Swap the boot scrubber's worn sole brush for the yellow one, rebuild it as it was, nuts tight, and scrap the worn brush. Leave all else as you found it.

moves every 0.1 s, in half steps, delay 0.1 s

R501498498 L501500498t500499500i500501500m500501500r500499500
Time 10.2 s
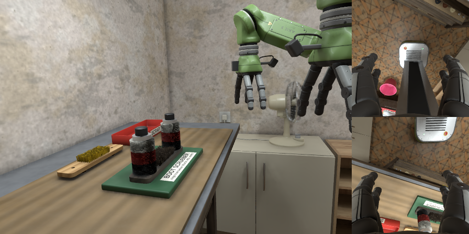C510 R557525443500600500503500400126t518426647i518574647m482574647r482426647e626488420 L569521355500600500497500600126t518574647i518426647m482426647r482574647e634480319

R493498500t500506500i500494500m500494500r500506500 L500498500500492500500t500494500i500506500m500506500r500494500
R478500499t500512500i500489500m500489500r500511500e481496505 L496498499500478500500t500488500i500512500m500512500r500488500
R460500497t500511500i500489500m500489500r500511500e467490510 L490496497500460500500t500489500i500511500m500511500r500489500
R445498493t500509499i500490499m500490499r500510499e456486512 L482496497500442500500t500491500i500511500m500511500r500489500
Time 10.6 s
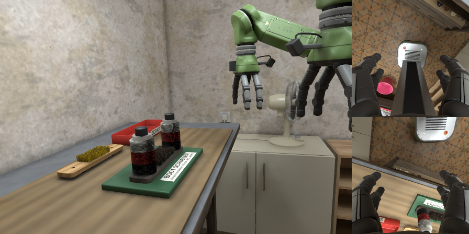C510 R554526443500600500503500400114t518435647i518565647m482565647r482435647e624487421 L569521355500600500487500599113t518565647i518435647m482435647r482565647e633481319

R439496488t500506500i500489500m500489500r500511500e450490512 L480494497500428500500t500494500i500511500m500511500r500489500
R439494478t500505500i500489500m500489500r500511500e453488509 L476494495500420500500t500495500i500511500m500511500r500489500e483494509
R447492467t500505500i500488500m500488500r500512500e459488504 L473494492500418500500t500495500i500511500m500511500r500489500e483484509
R459490458t500507500i500489500m500489500r500511500e467490500 L473492492500416500500t500493500i500511500m500511500r500489500e480488510
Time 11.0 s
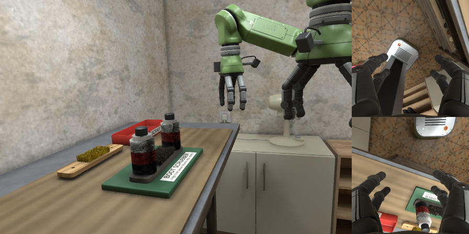C510 R541525440501600500503500400092t518444647i518552647m482552647r482448647e614484423 L564520354500600500438500578091t518556647i518449647m482449647r482551647e630481321

R470490450t500508500i500489500m500489500r500511500 L472492491500416500500t500492500i500511500m500511500r500489500e477494510
R479488441t500508500i500488500m500488500r500512500 L471492488499416502500t500492500i500511500m500511500r500488500e477500510
R490488434t500509500i500488500m500488500r500512500 L470494487499416502500t500491500i500512500m500512500r500488500e476500509
R496486429t500509500i500495500m500495500r500505500e500488487 L470494487500416500500t500491500i500505500m500505500r500495500e477494507
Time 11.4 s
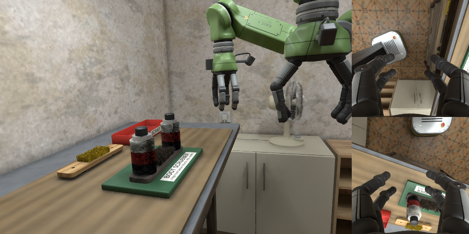C510 R535523428501600501503501400068t518454647i518538647m482538647r482462647e608483422 L557519352500600500404500528068t518546647i518462647m482462647r482538647e625480323

R500484427t500509500i500495500m500495500r500505500e503484487 L468492486500418500500t500492500i500505500m500505500r500495500e475492506
R506486426t500511500e503484487 L469492481500418500500t500489500e475496506
R506486426t500505499i500489498m500489498r500511498e501488486 L470494480499416502500t500494499i500511498m500511498r500489498e476498505
R506486426t500519495i500469490m500469490r500531490e498488486 L471494478499416502500t500480495i500531490m500531490r500469490e478494503
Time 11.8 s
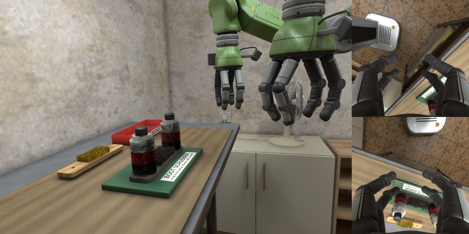C510 R535520413500600501503501400049t518466647i518531647m482531647r482469647e608480419 L550518349501600500405501468050t518534647i518468647m482468647r482531647e620479325

R505486428t500503499i500497499m500497499r500503499e495486486 L471494475500418500500t500496499i500504499m500504499r500497499e476498502
R506486426t500498501i500511502m500511502r500489502e494486485 L471492475500416500500t500503501i500490502m500490502r500511502e476496502
R505486428 L472492474499416502500t500508502e479496501
R505486431i500509502m500509502r500491502 L475492473499416502500e480496500
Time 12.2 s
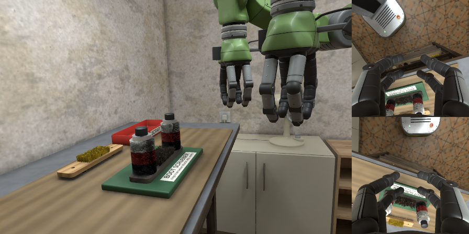C510 R536518397500600501503501400039t518471646i518525645m482525645r482475645e607477416 L543516344501600500441501419038t518529646i518475646m482475646r482525646e615478325

R505488438 L479494474500424500500e484494498
R504490448e491488486 L484494478500436500500e487494497
R505492461e493490490 L488494483499450502500e488500499
R506494472e496496492 L494496488499464502500e491504498
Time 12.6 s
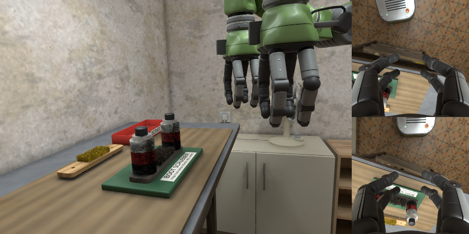C510 R536516385500600501503501400046t518469646i518531647m482531647r482469647e605475412 L539515338500600500489500401045t518531646i518470646m482470646r482531646e611476325

R504496485e496500495 L498498493500478500500e496504499
R502496494e497500498
Re500500500
hold
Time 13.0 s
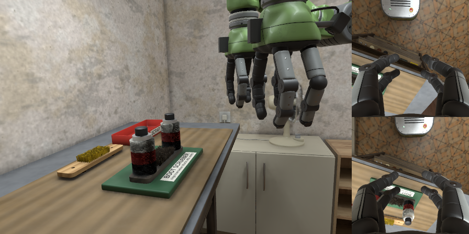C510 R537515382500600500503500400046t518469646i518531647m482531647r482469647e604475411 L538515337500600500503500400045t518531646i518470646m482470646r482531646e610477325

hold
hold
hold
L504496501
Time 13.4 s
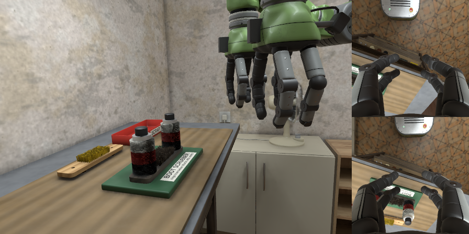C510 R537515382500600500503500400046t518469646i518531647m482531647r482469647e604475411 L538515337500600500503500400045t518531646i518470646m482470646r482531646e610477325

R504498501
hold
hold
hold
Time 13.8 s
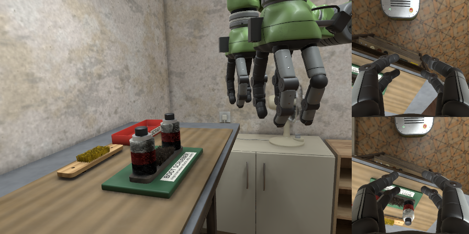C510 R537515382500600500503500400046t518469646i518531647m482531647r482469647e604474411 L538515337500600500503500400045t518531646i518470646m482470646r482531646e610477325

hold
B506500495
B515501487
B525501479
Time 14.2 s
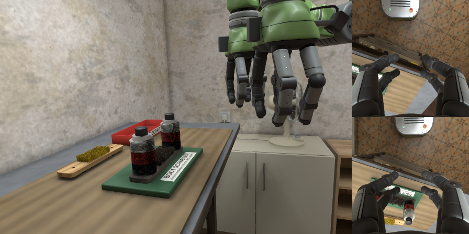C510 R536514383500600500502500400046t518469646i518531647m482531647r482469647e604474411 L537515338500600500502500400045t518531646i518470646m482470646r482531646e609477325

R492504501 B533501471
B541500465
B547500459
B552500456
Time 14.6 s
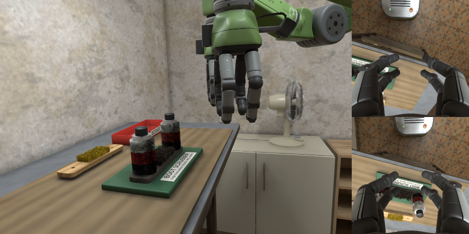C510 R523515392500600500493500400046t518469646i518531647m482531647r482469647e594475414 L519515347500600500493500400045t518531646i518470646m482470646r482531646e592477328

B554500453
B554500453
B553500454
B550500457
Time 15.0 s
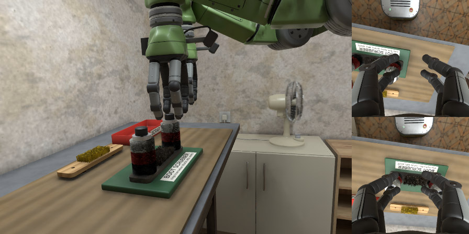C510 R503515409500600500480500402046t518469646i518531647m482531647r482469647e578475421 L494515365501600500479500402045t518531646i518470646m482470646r482531646e565477335

B545500461
B538501466
B530501473
B521501481
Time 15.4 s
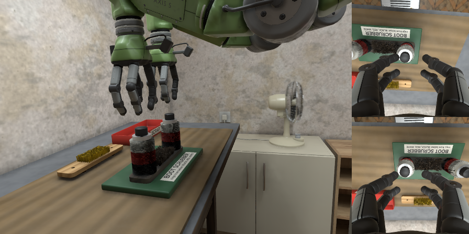C510 R490515425501600500469500405046t518469646i518531647m482531647r482469647e565474429 L475515382501600500469500405045t518531646i518470646m482470646r482531646e542477345

B511500490
hold
hold
hold
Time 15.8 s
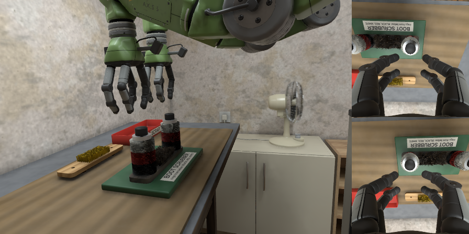C510 R487515429500600500466500406046t518469646i518531647m482531647r482469647e562474431 L472515386501600500466500406045t518531646i518470646m482470646r482531646e535476348

hold
hold
L496502502
hold
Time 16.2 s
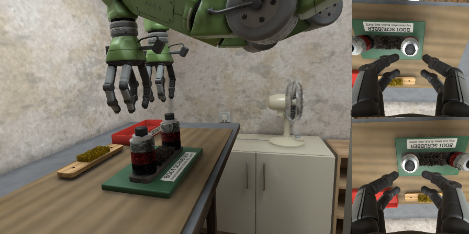C510 R488515429500600500466500406046t518469646i518531647m482531647r482469647e561474431 L473515386500600500466500406045t518531646i518470646m482470646r482531646e535477349

hold
hold
R507500500500516500500t500502500i500497500m500497500r500503500 L508500503500534500500t500498500i500502500m500502500r500498500
R506506505500534500500t500504500i500495500m500495500r500505500 L510506507500570500500t500496500i500504500m500504500r500496500
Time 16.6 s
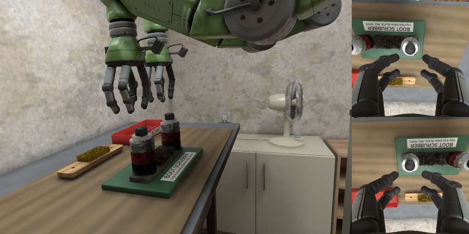C510 R488515429500600500465500406045t518469646i518531647m482531647r482469647e561475431 L472515386500600500464500407045t518531646i518470646m482470646r482531646e535477349

R507510508500550500500t500504500e506508502 L513512510500594500500t500496500i500504500m500504500r500496500
R510514507500560500500t500504500i500494499m500494499r500506499e510510503 L516514512502606501500t500499500i500501500m500501500r500499500
R512514507500564500500t500516495i500476492m500476492r500524492e513508503 L520514510502612501500t500489497i500516496m500516496r500484496e515500494
R514514505500566500500t500503500i500495499m500495499r500505499e513512503 L522514504500612500500t500499500i500501500m500501500r500498500e515504494
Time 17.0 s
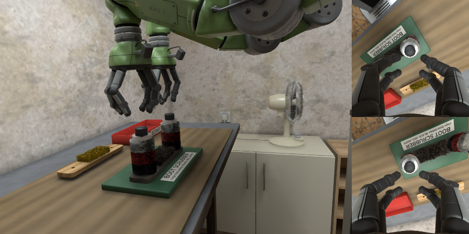C510 R489518430500600500433500426033t518475646i518524646m482524646r482476646e562476431 L475518389500600500412500452037t518527646i518474646m482474646r482527646e537475348

R515514504502566501500t500496502i500506502m500506502r500494502e506506502 L523512500500612500500t500491498i500513497m500513497r500487497e515506494
R515516504502566501500t500492503e507502500 L521514499500612500500t500504502i500494502m500494502r500506502e514508491
R513516503500566500500 L519514495502614501500e516508489
R513516503499566502500t500499500e504510501 L519514492500614500500e517508488
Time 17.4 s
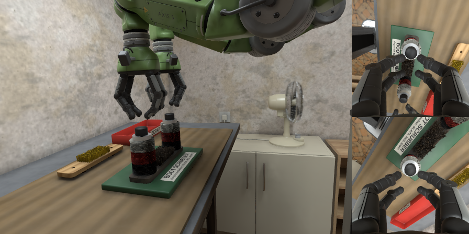C510 R492521431500600500406501466033t518475647i518524646m482524646r482476646e565478432 L479521389500600500405500532026t518522646i518480645m482480645r482520645e540476346

R514514501499566502500e507504500 L517514488500612500500e516508489
R514514498500566500500i500501500m500501500e510498500 L513512487500612500500e514504488
R514516498500568500500e506498499 L511514483500612500500e513506490
R512516497500566500500 L506514482500612500500e513500490
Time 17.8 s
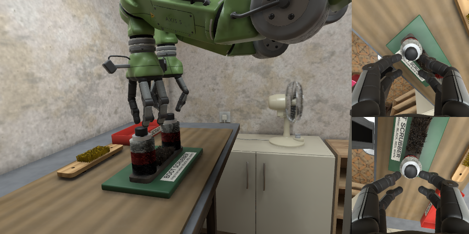C510 R494524431500600500401500513035t518475647i518525647m482525647r482475647e568480432 L482524386500600500459500591034t518525647i518475647m482475647r482525647e544477344

R512514497502564501500e506508499 L503516482500612500500e509504492
R511514496502560501500e506502499 L499514484500610500500e508500493
R508512496499552502500e507498500 L497510485500598500500e504502495
R505508496499538502500e506498499 L497508488500578500500e501504498
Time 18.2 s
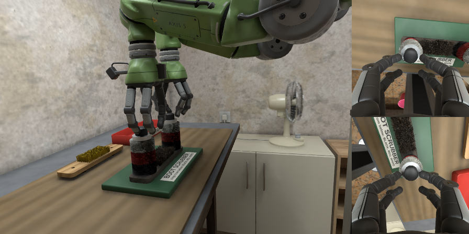C510 R496527431500600500417500556035t518475647i518525647m482525647r482475647e571481432 L482527383500600500537500593034t518525647i518475647m482475647r482525647e546478342

R505504496500522500500 L499506494500544500500
L501500498500516500500
R503500500
hold
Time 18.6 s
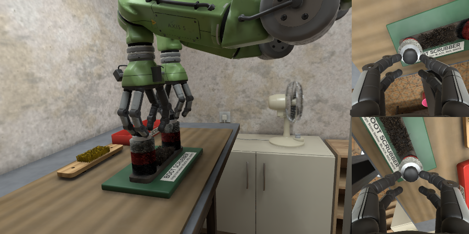C510 R496528430500600500425500567035t518475647i518525647m482525647r482475647e572481432 L482528382500600500562500579034t518525647i518475647m482475647r482525647e546478342

hold
hold
L500500500
L500502500
